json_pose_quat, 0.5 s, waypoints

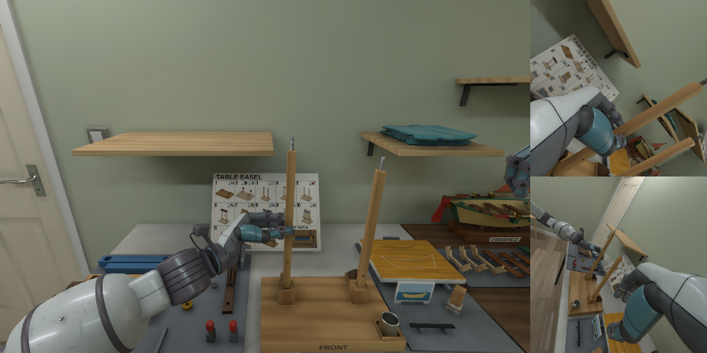R 644 -509 1207, 12 17 -98, 56 80 21, 54, tips 21 21 153, 34 95 155, 9 96 155. L 763 -48 1067, 13 -99 -1, -99 -13 0, 12, tips 21 -43 153, 31 -75 154, 6 -75 154. Base. Head 0 20. Camera 242 1 1389, 94 0 -34, 0 -100 0
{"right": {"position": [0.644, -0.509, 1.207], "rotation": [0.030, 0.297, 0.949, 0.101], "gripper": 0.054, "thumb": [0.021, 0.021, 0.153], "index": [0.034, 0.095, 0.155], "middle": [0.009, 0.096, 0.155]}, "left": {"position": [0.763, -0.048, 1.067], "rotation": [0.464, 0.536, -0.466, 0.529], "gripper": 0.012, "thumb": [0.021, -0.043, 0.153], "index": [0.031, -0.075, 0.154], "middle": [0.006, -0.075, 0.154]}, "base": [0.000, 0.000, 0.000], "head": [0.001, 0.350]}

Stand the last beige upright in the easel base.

{"right": {"position": [0.644, -0.510, 1.207]}, "left": {"position": [0.762, -0.049, 1.040], "rotation": [0.465, 0.534, -0.469, 0.528], "gripper": 0.000, "thumb": [0.025, -0.076, 0.139], "index": [0.029, -0.055, 0.146], "middle": [0.006, -0.064, 0.150]}, "head": [-0.002, 0.351]}
